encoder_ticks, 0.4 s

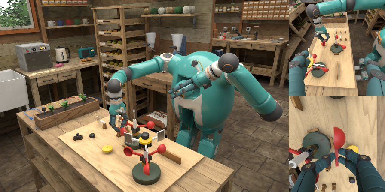R joints 86 36 -59 65 82 -97 55, 566 -120 150, -4 2 -100, 98 -17 -4, 3, tips 0 -11 145, 12 9 146, -12 9 146. L joints 59 59 -4 105 -66 93 -125, 428 170 384, 7 -78 -62, -99 0 -11, 126, tips 0 75 145, 12 -74 147, -12 -74 147. Torso joints 478. Base. Camera 1182 685 715, -66 -66 -36, -70 72 -3
3031,2454,1374,2790,2979,939,2676,3,0,-11,145,12,9,146,-12,9,146,2723,2724,2005,3238,1297,3105,628,126,0,75,145,12,-74,147,-12,-74,147,478,0,0,2048

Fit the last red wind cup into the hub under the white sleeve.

3047,2394,1390,2790,2957,900,3207,0,0,4,138,12,-2,141,-12,-3,141,2723,2724,2005,3238,1297,3105,628,126,0,75,145,12,-74,147,-12,-74,147,478,0,0,2048
